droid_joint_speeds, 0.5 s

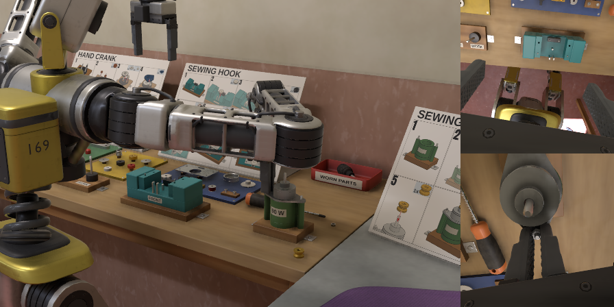R joints 81 67 -80 119 -92 93 128, 378 -273 99, 0 0 -100, -97 -24 0, 9. L joints 142 21 -103 93 -42 96 -112, 346 52 367, 0 0 -100, 0 -100 0, 110. Torso joints 376. Base. Camera -667 -1100 608, 71 64 -31, 67 -74 0

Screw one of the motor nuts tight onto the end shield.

[-0.02, -0.01, 0.05, 0.00, 0.01, 0.04, 0.33, 0.78, 0.00, 0.00, 0.00, 0.00, 0.00, 0.00, 0.00, 0.00, 0.000, 0.000, 0.000, 0.000]
